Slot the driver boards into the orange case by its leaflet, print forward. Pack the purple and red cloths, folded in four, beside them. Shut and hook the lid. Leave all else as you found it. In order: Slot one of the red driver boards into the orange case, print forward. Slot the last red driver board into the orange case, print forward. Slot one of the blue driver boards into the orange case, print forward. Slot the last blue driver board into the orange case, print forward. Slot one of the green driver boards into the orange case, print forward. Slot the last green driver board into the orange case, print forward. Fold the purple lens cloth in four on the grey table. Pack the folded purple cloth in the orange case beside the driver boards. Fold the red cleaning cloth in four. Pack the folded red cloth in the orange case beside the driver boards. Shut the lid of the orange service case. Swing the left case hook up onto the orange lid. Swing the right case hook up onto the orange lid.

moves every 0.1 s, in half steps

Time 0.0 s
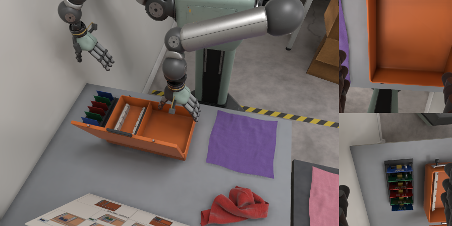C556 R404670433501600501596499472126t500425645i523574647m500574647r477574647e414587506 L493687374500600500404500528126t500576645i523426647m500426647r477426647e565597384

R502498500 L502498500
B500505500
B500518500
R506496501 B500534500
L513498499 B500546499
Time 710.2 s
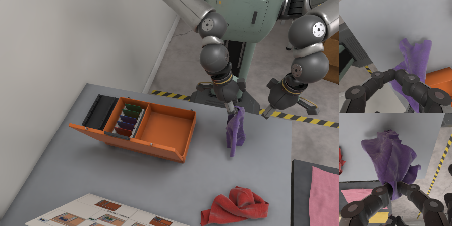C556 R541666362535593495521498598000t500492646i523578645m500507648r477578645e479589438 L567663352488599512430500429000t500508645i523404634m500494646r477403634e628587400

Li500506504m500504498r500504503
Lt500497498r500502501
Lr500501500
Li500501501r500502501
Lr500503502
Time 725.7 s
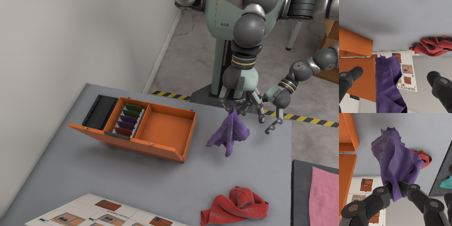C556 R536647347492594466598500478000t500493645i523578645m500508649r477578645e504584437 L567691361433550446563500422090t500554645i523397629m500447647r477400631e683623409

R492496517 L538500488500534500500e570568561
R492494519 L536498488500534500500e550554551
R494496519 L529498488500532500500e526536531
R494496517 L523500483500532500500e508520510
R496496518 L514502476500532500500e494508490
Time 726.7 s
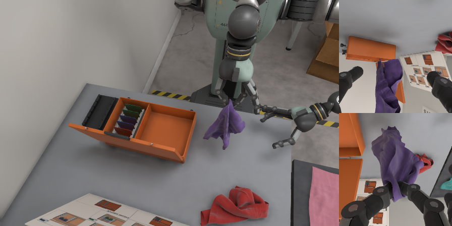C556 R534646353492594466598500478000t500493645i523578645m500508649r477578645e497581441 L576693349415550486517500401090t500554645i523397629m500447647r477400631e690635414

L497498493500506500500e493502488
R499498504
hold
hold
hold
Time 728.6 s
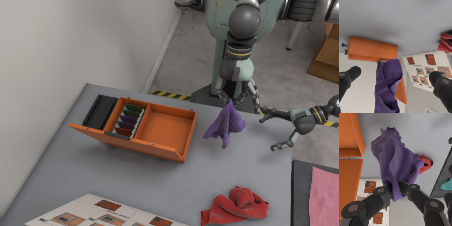C556 R534646354492594466598500478000t500493645i523578645m500508649r477578645e497581441 L574693348414550488514500401097t500558645i523397629m500443647r477400631e688635411

L457500492500506500500e471502465
L450502493500508500500
L446500492498508500500
L444500495500508500500
L445502498500508500500
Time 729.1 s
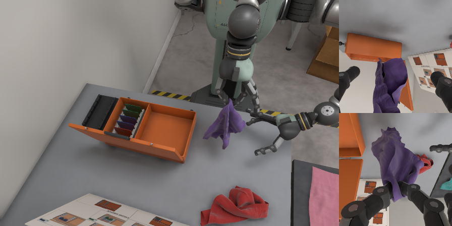C556 R534646354492594466598500478000t500493645i523578645m500508649r477578645e497581441 L560694346414550495506500400100t500560645i523397629m500442647r477400631e679635401

L447502500500508500500
L446502504500508500500
L447504506500506500500
L447506506498504500500
L445508508498504500500
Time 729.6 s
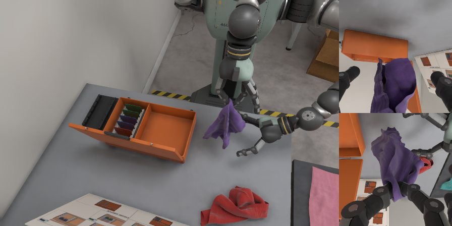C556 R534646354492594466598500478000t500493645i523578645m500508649r477578645e497581441 L546695346413550500500500400100t500560645i523397629m500442647r477400631e668635393

L444508510
L448510511500502500500e456504475
L456508512500504500500e463498481
L469506509
L482504506
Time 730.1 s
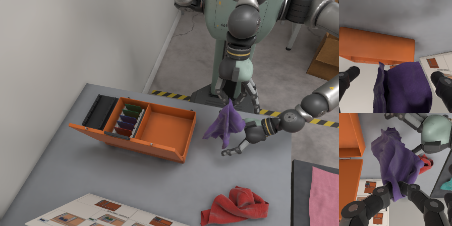C556 R534646354492594466598500478000t500493645i523578645m500508649r477578645e498581441 L534698348414550502497500400100t500560645i523397629m500442647r477400631e658635387

L491498504
hold
hold
hold
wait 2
Lt500498499r500497498
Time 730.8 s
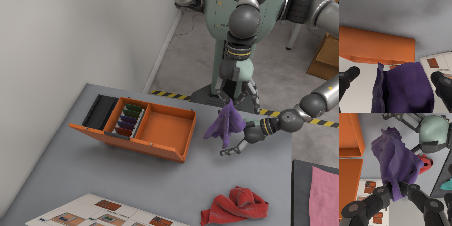C556 R534646354492594466598500478000t500493645i523578645m500508649r477578645e498581441 L534698348414550502497500400100t500560645i523397629m500442647r477400631e657635387

Lt500498500
Lt500493501i500502502m500509501r500499499
Lt500499500i500500501m500500499r500499499
Lm500500499
Lt500493500i500503502m500510500r500503502
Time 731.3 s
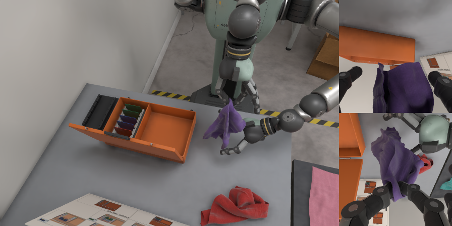C556 R534646354492594466598500478000t500493645i523578645m500508649r477578645e498581441 L534698348414550502497500400094t500556645i523397629m500445647r477398630e657635387

Lt500501500i500500499m500501500r500499500
Lt500500499i500498498
Lt500496500i500497497m500506500r500499500
Lt500500499i500496496m500501500r500499499
L499498504t500497500m500502500
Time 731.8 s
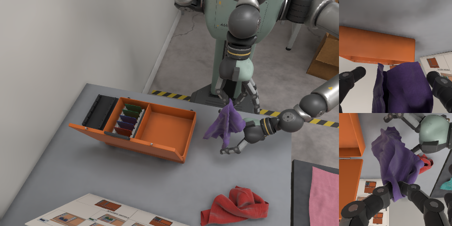C556 R534646354492594466598500478000t500493645i523578645m500508649r477578645e498581441 L534698348414550502497500400084t500553645i523402633m500451647r477398630e657635387

Lt500492500i500497497m500510499r500502501
Lt500498500i500496496m500499499r500499499
Lt500501500i500495496m500499500
Lt500499500m500497500r500498499
Lt500500499m500503500
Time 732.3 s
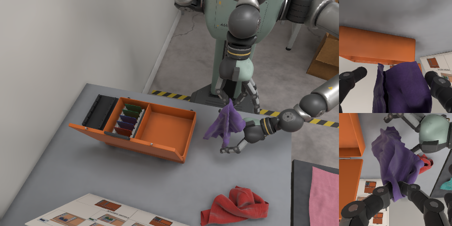C556 R534646354492594466598500478000t500493645i523578645m500508649r477578645e498581441 L534698348414550502497500400082t500551645i523400632m500452647r477397629e657635387

Lt500496500
Lt500496500m500505500r500501501
Lt500489500i500501501m500514499r500503503
Lt500498500i500499499m500499500r500501500
Lm500497500
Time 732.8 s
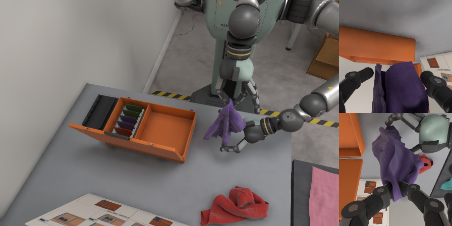C556 R534646354492594466598500478000t500493645i523578645m500508649r477578645e498581441 L534698348414550502497500400064t500544645i523399631m500462646r477399631e657635387

hold
Li500498498m500497500r500498499
Lt500498500m500501500
L499498504t500497500i500499499m500505500r500500501
Lt500492500i500501500m500512499r500505504
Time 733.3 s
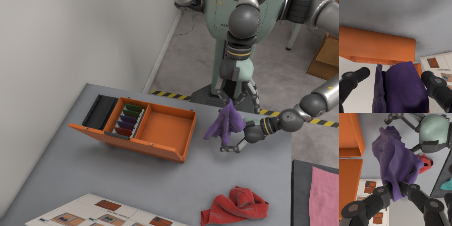C556 R534646354492594466598500478000t500493645i523578645m500508649r477578645e498581441 L534698348414550502497500400070t500545645i523399631m500457647r477397629e657635387

Lt500499500i500498498m500502500r500501500
Lt500499500m500500501
Lt500499500i500497498m500497501r500498498
Li500496497m500502500r500495496
Lt500499500m500502500
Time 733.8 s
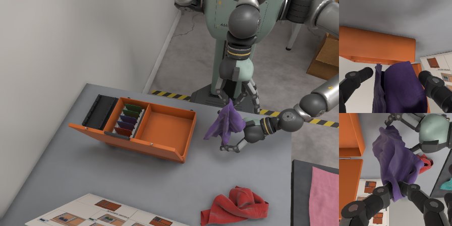C556 R534646354492594466598500478000t500493645i523578645m500508649r477578645e498581441 L534698348414550502497500400063t500541645i523399631m500461647r477403634e658635387

Lt500494499i500499499m500511498r500496497
L499498504t500499500i500499499m500501500r500497497
Lt500496500m500501500
Lm500503500r500499499
Lt500493499i500501500m500512498r500503502
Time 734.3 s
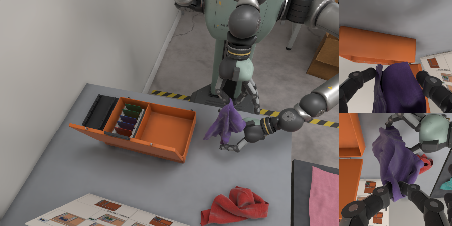C556 R534646354492594466598500478000t500493645i523578645m500508649r477578645e498581441 L534698348414550502497500400054t500538645i523400631m500466646r477398630e658635387

Lt500498500i500498498m500501500r500499499
Lt500495500i500498498m500505500r500499500
Lt500491499i500499499m500510498r500504503
Lt500486497i500503502m500518495r500506505
Lt500480495i500505504m500527490r500508507
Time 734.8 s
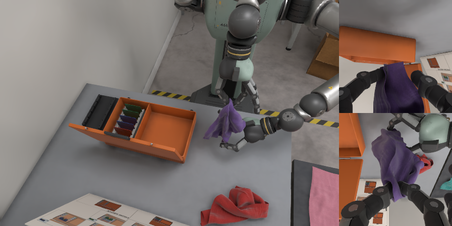C556 R534646354492594466598500478000t500493645i523578645m500508649r477578645e498581441 L534698348414550502497500400030t500528644i523404635m500481644r477404635e658635387

L499498504t500483495i500505503m500521492r500505503
Lt500490498i500503502m500509498r500503502
Lt500497501i500502501m500498504r500504502
Lt500499502i500498499m500495505r500505503
Lt500502502i500496497m500493504r500501500
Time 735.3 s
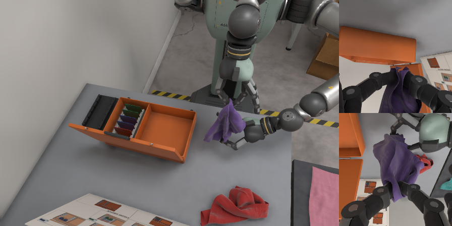C556 R534646354492594466598500478000t500493645i523578645m500508649r477578645e498581441 L534698349414550502497500400003t500515642i523414642m500494642r477411640e658635387

Lt500506503i500489492m500488504r500491494
Lt500509503i500485488m500485504r500487491
L499496504r500488491
hold
hold
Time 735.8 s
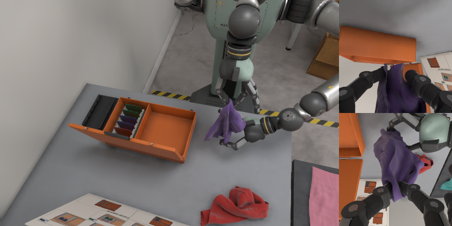C556 R534646354492594466598500478000t500493645i523578645m500508649r477578645e498581441 L534698349414550502497500400027t500523645i523402633m500479646r477399631e658635387

Li500497498
Lt500498500i500496496m500502500
Lt500496499i500497497m500505499
Lt500491497i500501500m500513496r500502502
Lt500487496i500506505m500519493r500506505
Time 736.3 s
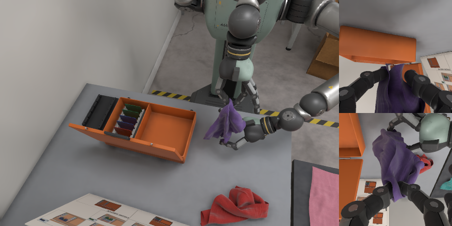C556 R534646354492594466598500478000t500493645i523578645m500508649r477578645e498581441 L534698349414550502497500400020t500520644i523399630m500483645r477398630e658635387

Lt500490497m500513495r500508506
Lt500496500i500506505m500503500r500507506
Li500507505m500497503r500506505
Lt500501501i500507505m500496503r500507504
Lt500501501m500496502r500502501
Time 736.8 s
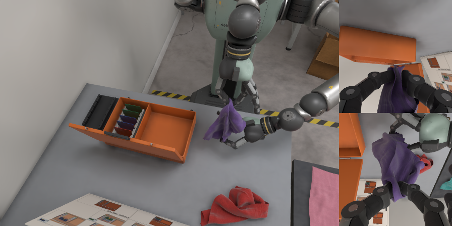C556 R534646354492594466598500478000t500493645i523578645m500508649r477578645e498581441 L534698349414550502497500400004t500513643i523409638m500492644r477408638e658635387

Lt500501501i500502501r500497498
Lt500501501i500498498m500497501r500491494
Lt500501501i500495497r500491493
Lt500501501i500494496m500498501r500493494
Li500495496m500498501r500494495
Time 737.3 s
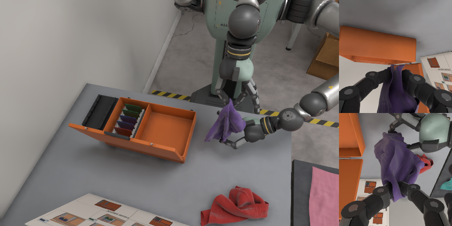C556 R534646354492594466598500478000t500493645i523578645m500508649r477578645e498581441 L534698349414550502497500400009t500515644i523406636m500488645r477406637e658635387

Lt500499500i500495495m500502500
Lt500492497i500495496m500512495r500495496
Lt500484493i500497497m500523489r500499499
Lt500481491i500501500m500526486r500502502
Li500503502r500504503
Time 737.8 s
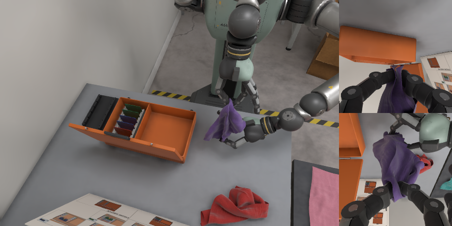C556 R534646354492594466598500478000t500493645i523578645m500508649r477578645e498581441 L534698349414550502497500400000t500511643i523407637m500494643r477406636e658635387

Lt500483492i500502501r500504503
hold
Li500499499m500524487r500503502
hold
Li500497498
Lt500482491m500524486r500502501
hold
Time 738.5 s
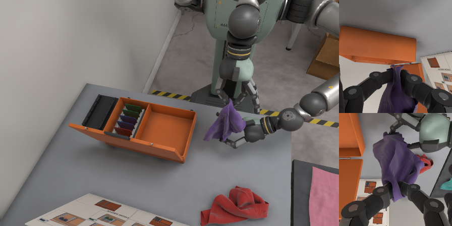C556 R534646354492594466598500478000t500493645i523578645m500508649r477578645e498581441 L534698349414550502497500400000t500510643i523415642m500494644r477413641e658635387

Lr500503501
Lr500503502
Lr500504502
L501498502r500505502
R498500501 L505496503r500502501
R496502499 L513494505499502496500r500503501
R495504497502500499500 L521492509499502494500r500504502
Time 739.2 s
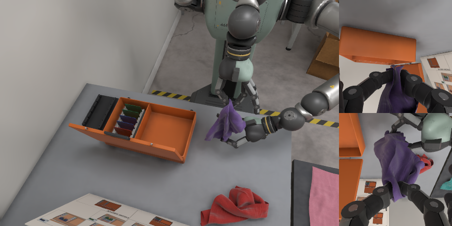C556 R533646353492594466598500478000t500493645i523578645m500508649r477578645e498581441 L535697349414551503497500400000t500510643i523414642m500494644r477418643e659634388

R493506494 L530488511500502492500r500503501
R492508490 L540484513500502490500r500503501
R491510488502498500500 L544478514499504487500
R489512487 L545476517497504485500
R489512487502498499500 L543474518498504483500
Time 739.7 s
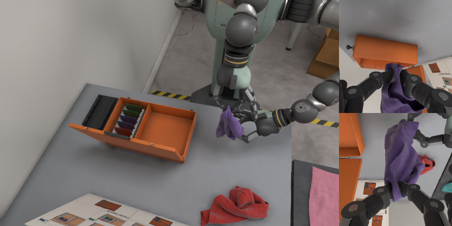C556 R532649350493595469598500479000t500493645i523578645m500508649r477578645e499584438 L546693352420559504494500400000t500510643i523414642m500494644r477423645e666629392

R490514489502498499500 L539474519500504484500
R490514489502498499500 L532472520500504484500
R490516489502498500500 L528472521498504483500e503458513
R491516488504498501500 L525468524498504481500e495456511
R490516489504496499500 L525466526499506479500
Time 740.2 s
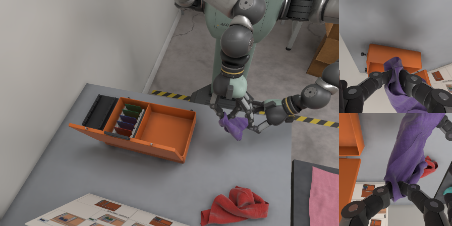C556 R530653346494596472598500481000t500493645i523578645m500508649r477578645e500586435 L555686358430571506491500400000t500510643i523414642m500494644r477423645e668619397

R490516489504496499500 L525464524497506479500
R490516489 L519462525497504479500
R494518492502498499500 L515462524499504479500
R493518494504496499500 L512462521499504479500
R495518497504496499500 L509462516497504479500
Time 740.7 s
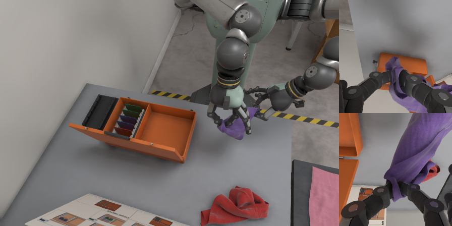C556 R528659343496597475599500485000t500493645i523578645m500508649r477578645e501590431 L561677363445583507487500401000t500510643i523414642m500494644r477423645e666608400

R497520497504496499500 L504464511496506481500
R497520497504494499500 L498462510496506481500
R499520498504494499500 L496462507497504479500
R500520498504496499500 L496462507497504479500
R502520500504496501500 L494464507496504481500
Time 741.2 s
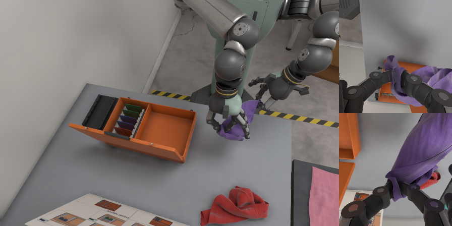C556 R528665341498598480599500489000t500493645i523578645m500507649r477578645e503594428 L562667365462592507483500402000t500510643i523414642m500494644r477423645e655596402

R502516500504496501500 L494468507497504485500
R502514500502496499500 L494474507497504487500e458464511
R501510502502498499500 L495480505498502489500
R499508504502498500500 L493486503497500493500
L495492503499500496500
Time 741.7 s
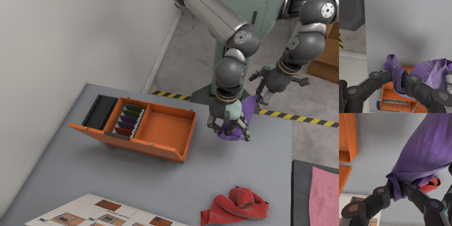C556 R528668341499598483600500492000t500494645i523578645m500508649r477578645e505597427 L561661366472596505480500402000t500510643i523414642m500494644r477423645e646587404

hold
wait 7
L500498502
hold
Rt500516491i500503499m500470482r500504498
Rt500499497i500512493m500492493r500513493
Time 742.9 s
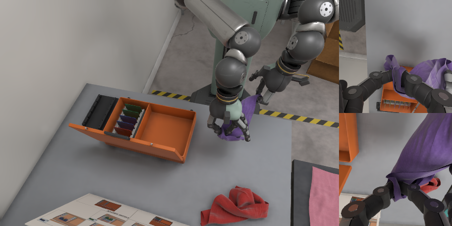C556 R529668341498598483600500492000t500494645i523580644m500508649r477580644e505597427 L561661366473596506480500402000t500510643i523414642m500494644r477423645e645587405

Rt500483499i500518489m500513497r500519489
Rt500479500i500516490m500519498r500517489
Rt500477501i500512492m500522500r500513491
Rt500488501i500508494m500512501r500508493
Rt500495500i500506495m500504500r500505496
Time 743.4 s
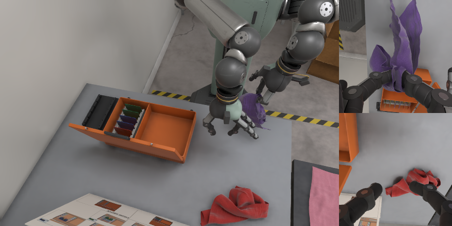C556 R529668341498598483600500492038t500472645i523600631m500527646r477601630e505597427 L561661366473596506480500402000t500510643i523414642m500494644r477423645e645587405

Rm500499500
hold
hold
hold
hold
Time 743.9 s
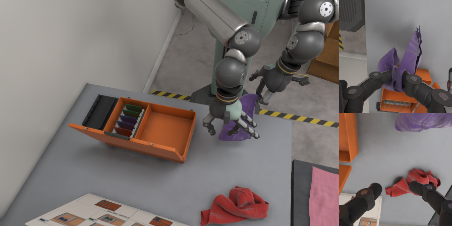C556 R528668341498598483600500492037t500472645i523603629m500526646r477603629e505597427 L561661366473596506480500402000t500510643i523413642m500494644r477423645e645587405

hold
R495496503498498500500
R489494504498494500500 L500498502
R480488506496488499500
R474484506492484500500 L500496500
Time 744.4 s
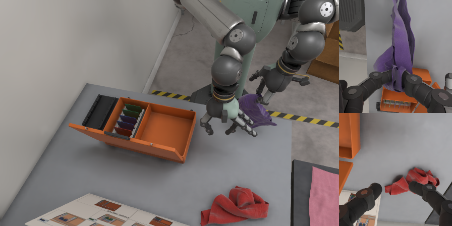C556 R526667341500598480600500499037t500472645i523603629m500526646r477603629e502595428 L561661366473596506480500402000t500510643i523413642m500494644r477423645e645587405

R470482507490478500500 L499494498
R471488510488472497500 L499494496
R474496513485470494500 L499496494
R480504516483468492500e419494530 L499494496
R483510521483468492500 L501494496
